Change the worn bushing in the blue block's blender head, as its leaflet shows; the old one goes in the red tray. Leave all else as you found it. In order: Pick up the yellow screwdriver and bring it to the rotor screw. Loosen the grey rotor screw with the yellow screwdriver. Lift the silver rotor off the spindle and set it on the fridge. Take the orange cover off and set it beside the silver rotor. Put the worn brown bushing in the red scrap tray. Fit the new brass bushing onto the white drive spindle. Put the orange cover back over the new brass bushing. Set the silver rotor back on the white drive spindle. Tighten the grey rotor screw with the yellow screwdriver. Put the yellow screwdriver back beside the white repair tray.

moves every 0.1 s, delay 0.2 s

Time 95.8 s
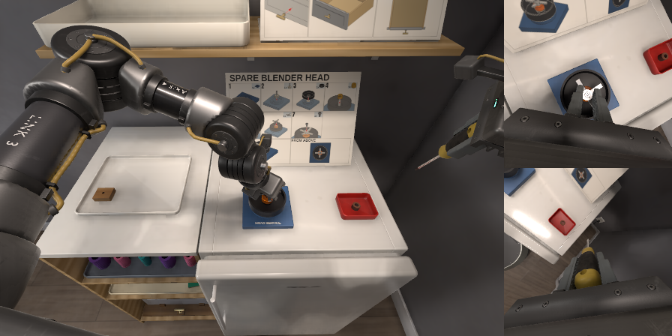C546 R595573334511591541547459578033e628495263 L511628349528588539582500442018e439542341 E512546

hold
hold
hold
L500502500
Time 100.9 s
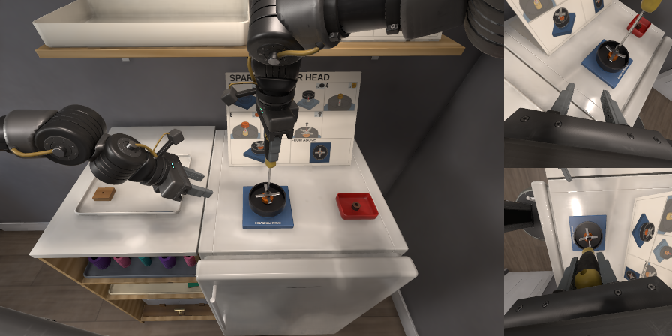C546 R510593348500600500478500598033e553506303 L471618345559574532549500413050e370553313 E512546

R500502500500523500500
R500502500500545500500
R500502500500558500500
R500502500500560500500
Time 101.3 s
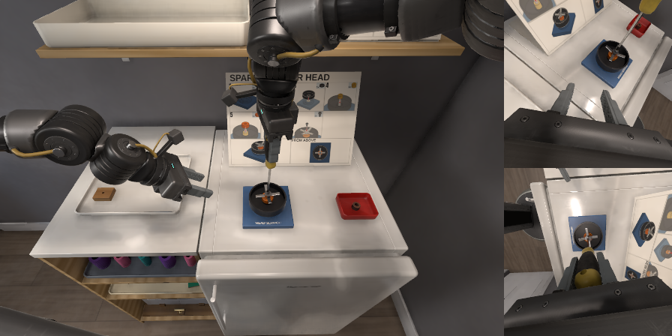C546 R510594348500600500496500600033e554508304 L471618345559574533549500413050e370553313 E512546

R500502500500560500500e506510506
R501502500500560500500e505507504
R501502500500561500500e503503502
R500502500500560500500e502501500
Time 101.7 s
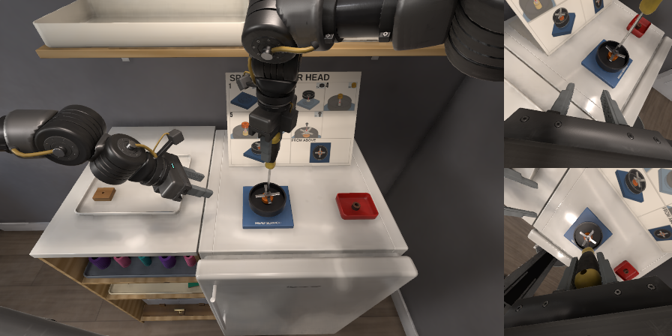C546 R510594348500600500569500572033e556512306 L471618345558574532549500413050e370553313 E512546

R500502500500559500500e501500500
R500502500500560500500e501501500
R500502500500560500500e501501500
R500502500500561500500e500502501
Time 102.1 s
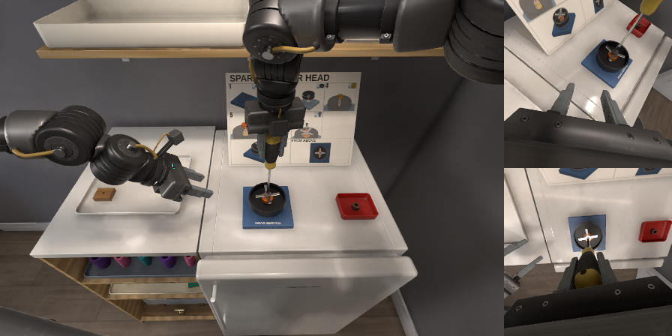C546 R511594348500600500600500499033e556512306 L471618345558574532549500413050e370553313 E512546

R500502500500560500500e501501501
R500502500500560500500e500499500
R501502500500560500500e501501500
R500502500500560500500e501503501
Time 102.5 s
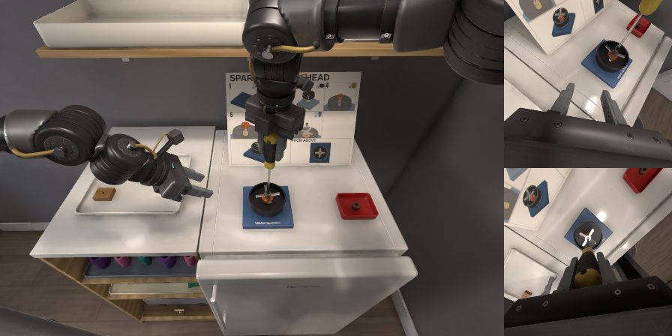C546 R511594348500600500568500427033e556512306 L471618345559574532549500413050e370553313 E512546

R500502500500560500500e500501500
R500502500500560500500e499498499
R500502499500560500500e501501501
R500502499500557500500e500501501
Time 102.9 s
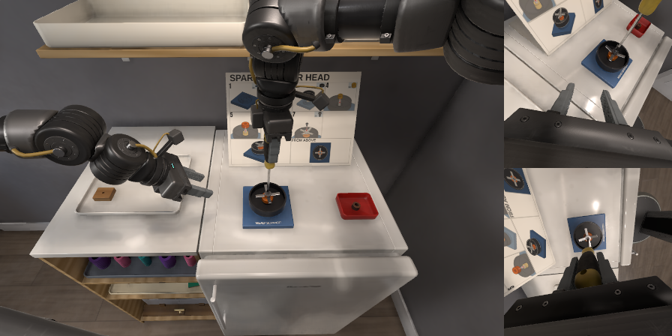C546 R511594348500600500494500400033e556511306 L471618345559574532549500413050e370553313 E512546

R500502500500538500500
hold
hold
hold
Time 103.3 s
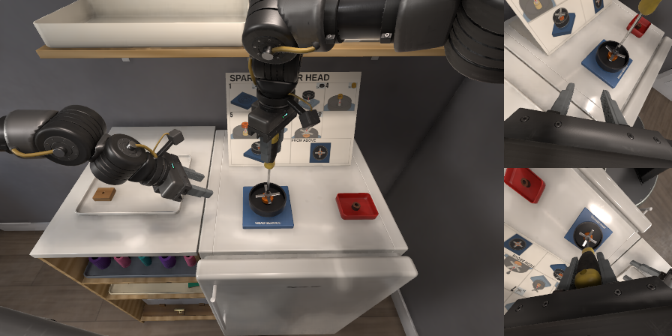C546 R511594348500600500436500423033e556511306 L471618345558574532549500413050e370553313 E512546

R501498500
R501495500500496500500
R500495500500477500500
R500497500500456500500e495486492
R500499499500443500500
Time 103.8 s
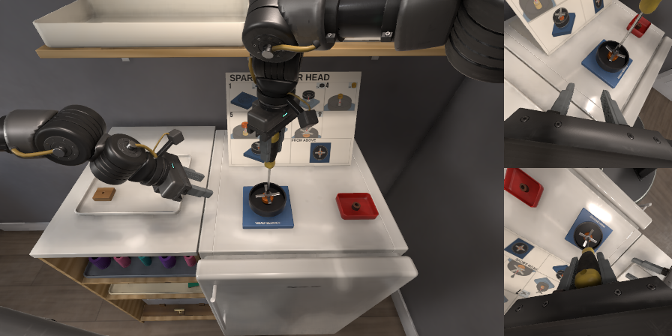C546 R511593348500600500438500421033e556510305 L471618345559574532549500413050e370553312 E512546

R500499499500441500500
R500500500500440500500
R500499501500440500500
R501500500500440500500
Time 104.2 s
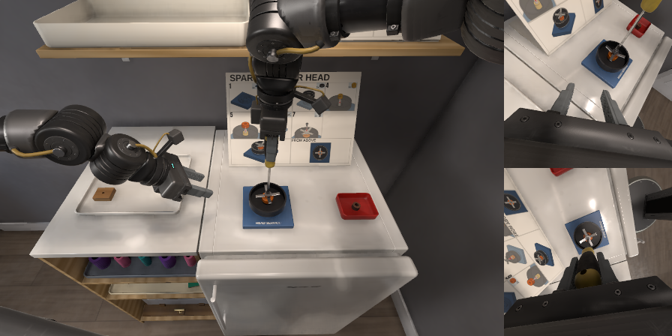C546 R511592348500600500509500400033e554505302 L471618345559574532549500413050e370553313 E512546

R500499500501440500500e498494496
R500499500501440500500e500498499
R500499500500440500500
R500500500500440500500e500499500
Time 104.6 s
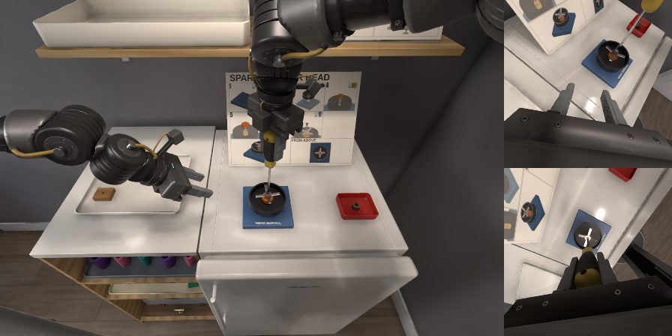C546 R511592348500600501580500439033e552502301 L471618345559574532549500413050e370553313 E512546

R500500500500440500500e501501501
R500500500500440500500e502503502
R500500500500440500500e500500500
R500500499500440500500e500500500
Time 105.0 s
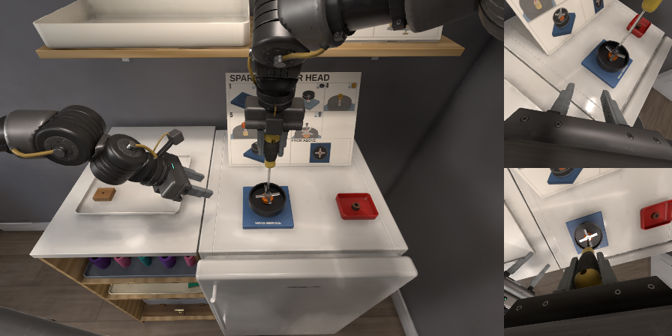C546 R511593348500600500599500517033e552502300 L471618345559574532549500413050e370553313 E512546

R500501499500444500500e500501501
R500503499500462500500
R500505500500488500500
R500504500500520500500
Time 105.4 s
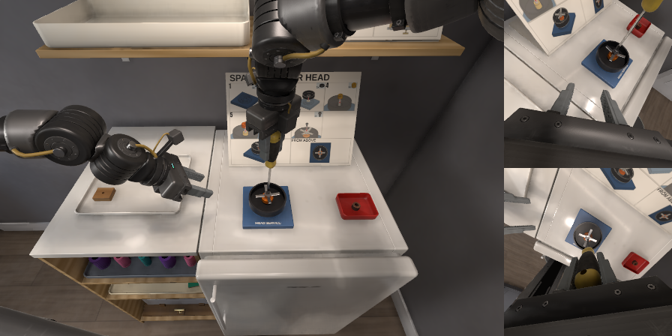C546 R510593348500600500558500582033e552503301 L471618345559574532549500413050e370553313 E512546

R500503500500544500500
R500502501500557500500
R501502501500561501500
R501502500500561501500
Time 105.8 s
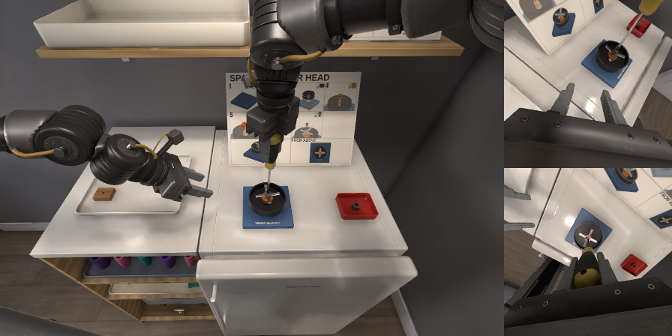C546 R510594348500600500580500559033e554506303 L471618345559574533549500413050e370553313 E512546

R501502500500562500500e506512507
R500502500500561500500
R500502500500561500500e502509505
R501502500500561500500e501505503
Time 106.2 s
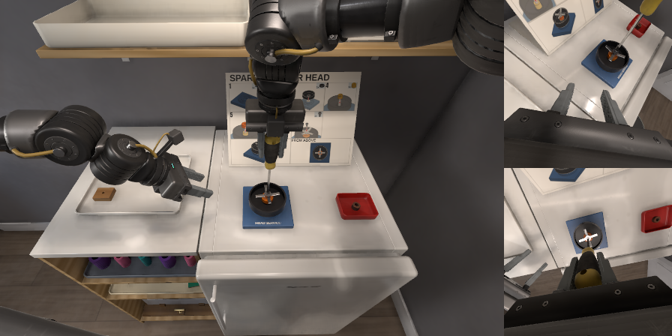C546 R510594348500600500598500481033e556511306 L471618345558574532549500413050e370553313 E512546

R501502500500561500500e501502501
R501502500500562500500e500500500
R501502500500562500500e499499499
R500502500500562500500e500501500
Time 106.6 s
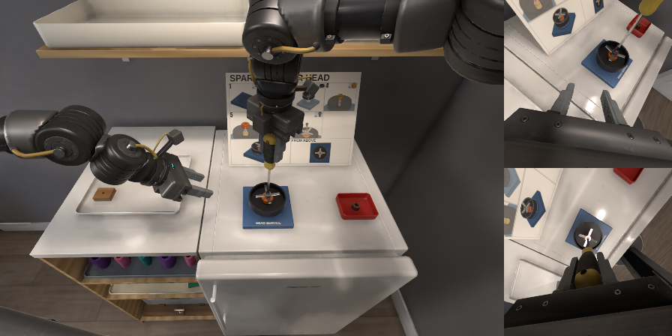C546 R511594348500600500554500416033e556512306 L471618345559574532549500413050e370553313 E512546

R500502500500561500500e500502501
R500502500500562500500e500501501
R501502500500557500500e501502501
R501502500500538500500
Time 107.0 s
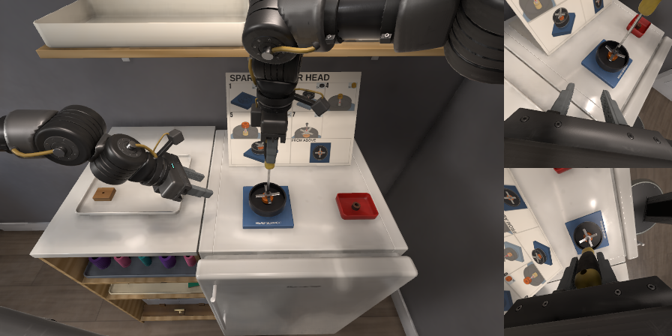C546 R511594348500600500474500404033e556512306 L471618345559574532549500413050e370553313 E512546

R501502500500517500500
hold
hold
R500498500
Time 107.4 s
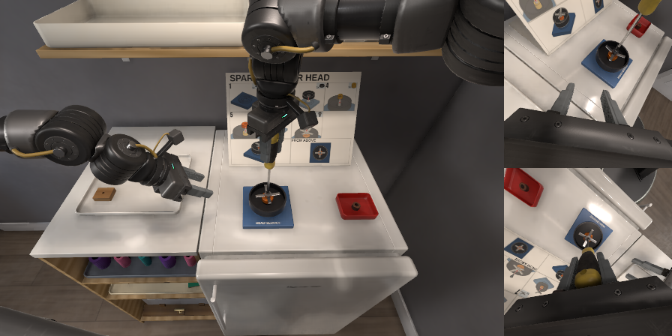C546 R511594348500600500435500424033e556512307 L471618345559574532549500413050e370553313 E512546

R500495500500497500500
R500495500500476500500
R501497500500453500500e496487493
R501499499500438500500
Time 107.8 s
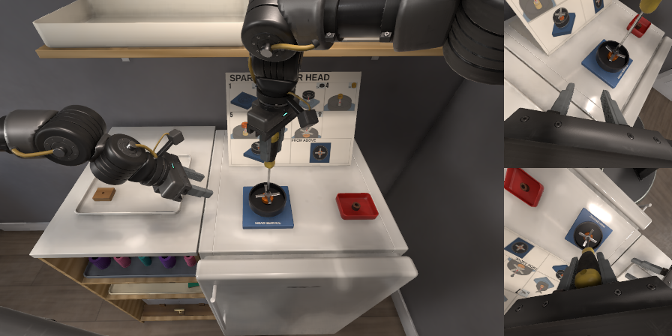C546 R511593348500600500444500417033e556511306 L471618345559574532549500413050e370553312 E512546

R500499500500436500500
R500500500500435500500e493485490
R500500500500435500500
R500499500500436500500
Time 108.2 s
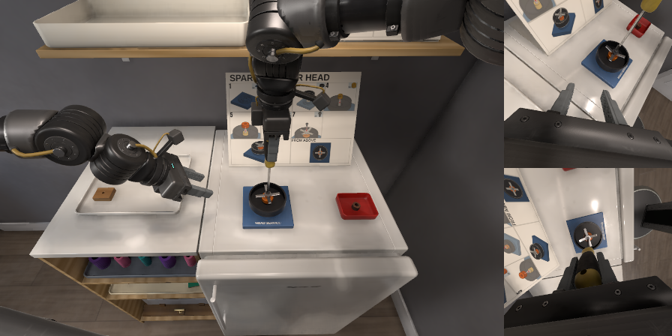C546 R511593348500600500526500403033e553505303 L471618345558574532549500413050e370553313 E512546

R500499500500436500500e499496497
R500499500501435500500e502500500
R500500500500435501500e502501501
R500500501500435500500e500498499
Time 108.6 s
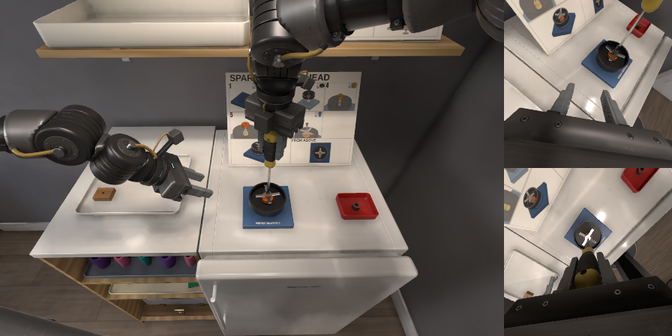C546 R511593348500600500591500459033e552503301 L471618345559574532549500413050e370553313 E512546

R500499500500436500500e499498499
R500499499500436500500e500499500
R500500499500435500500e500500500
R500500500500435500500e500500500
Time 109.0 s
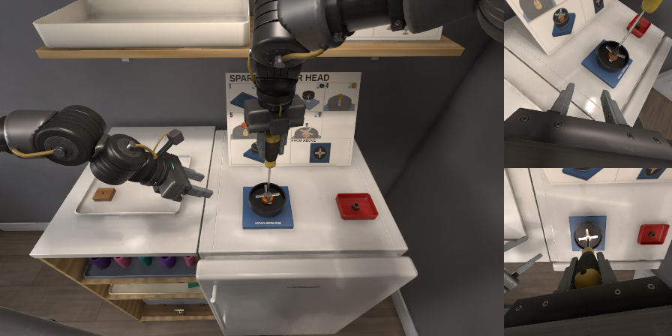C546 R511593348500600500590500544033e552502300 L471618345558574532549500413050e370553313 E512546

R500500500500435500500e500501500
R500499500500435500500e500500499
R500499499500435500500e500500500
R500499499500435500500e500499500
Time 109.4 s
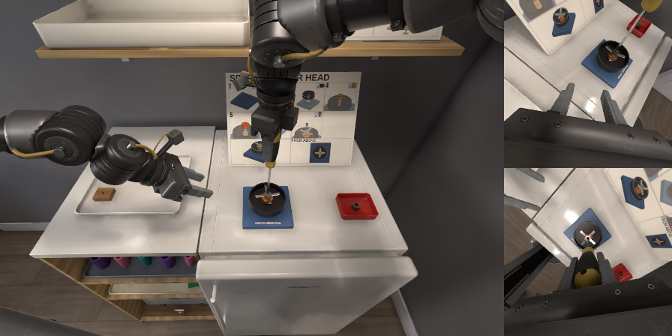C546 R510593348500600500523500597033e552502300 L471618345558574532549500413050e370553312 E512546

R500500499500435500500e500500500
R500501500499435500500
R500502500499439500500
R501503500500459500500
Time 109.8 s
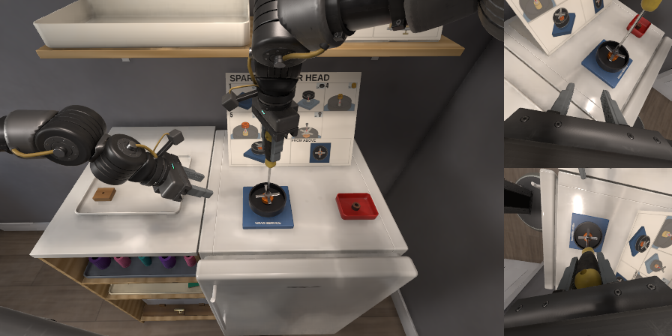C546 R510593348500600500439500579033e551502300 L471618345558574532549500413050e370553313 E512546

R501505499501487500500
R501504499500521500500
R500502500500547500500
R500502501499562501500
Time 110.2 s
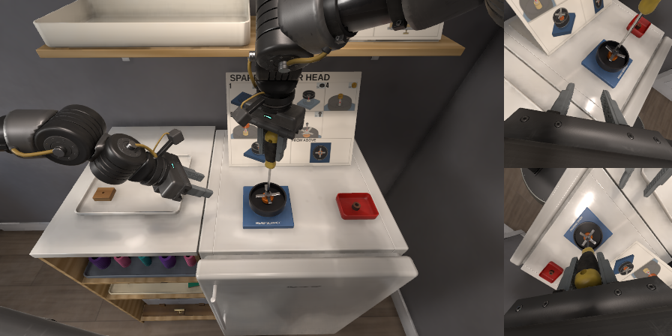C546 R511594348500600500421500562033e550501299 L471618345559574532549500413050e370553313 E512546

R500502501500565501500
R500502500500566500500
R500502500500566500500
R500502500500566500500
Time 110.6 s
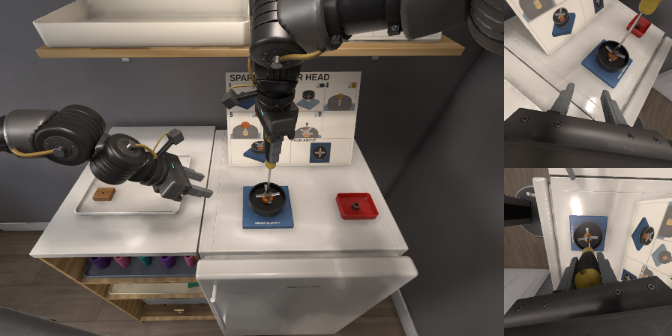C546 R510594348500600500494500600033e553506303 L471618345558574532549500413050e370553313 E512546

R500502500500566500500
R500502500500566500500e507513507
R501502500500566501500e504507505
R501502500500567501500e503502502
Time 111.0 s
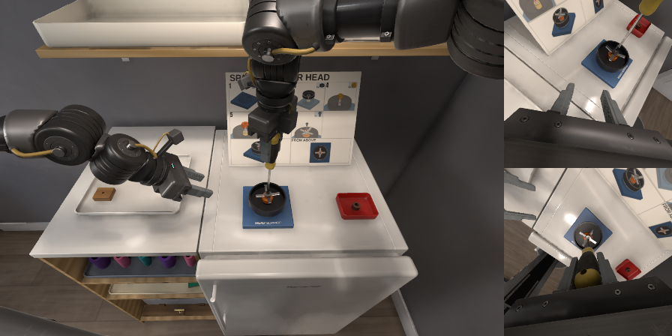C546 R510594348500600500573500568033e556511306 L471618345559574532549500413050e370553313 E512546

R501502500500566500500e501500500
R500502500500565500500e500502501
R500502500500566500500e500502501
R501502500500567500500e500500500
